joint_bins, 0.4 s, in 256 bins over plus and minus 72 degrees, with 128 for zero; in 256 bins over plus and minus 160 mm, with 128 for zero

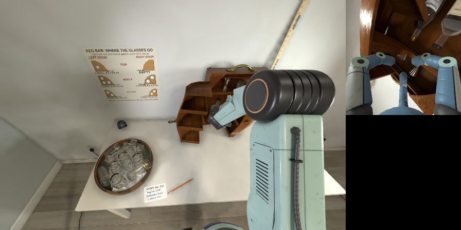R joints 4 31 113 48 -57 -112, 623 -207 329, 71 -68 -18, 70 72 0, 39, tips 0 -28 132, 24 14 132, -24 14 133. Torso joints 306. Base. Head -3 43. Camera 52 207 784, 73 -4 -68, -5 -100 0

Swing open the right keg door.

137 129 127 115 132 134 71 128 128 128 128 128 128 128 128 128 128 128 128 128 128 128
